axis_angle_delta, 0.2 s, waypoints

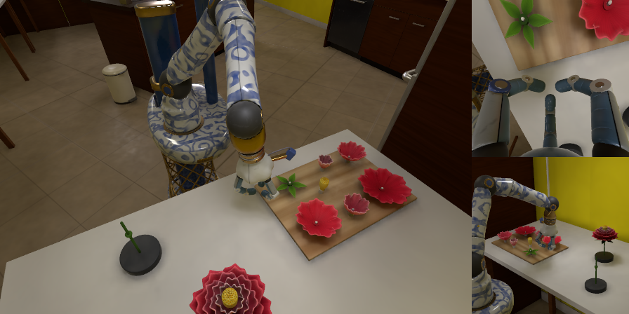R 516 130 85, -2 18 -98, 78 -61 -12, 19, tips 0 -17 132, 15 9 132, -15 9 132. Base. Camera 902 -59 619, -69 22 -69, 33 94 -3

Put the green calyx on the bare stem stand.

position: -1.0 3.7 -0.8; rotation: -0.61 0.02 0.79 6.3; gripper: 1.9; thumb: 0.0 0.0 0.0; index: 0.0 0.0 0.0; middle: 0.0 0.0 0.0
base: 0.0 0.0 0.0
